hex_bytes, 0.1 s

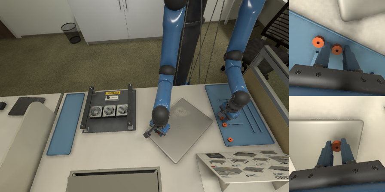R 38 776 278, 0 100 0, -80 0 60, 23. L 440 830 381, 0 100 0, -30 0 95, 33. Base. Camera 1598, -5 83 56, 100 6 0

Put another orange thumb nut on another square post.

800800800800800800FFF800800800800800800FFF800800800
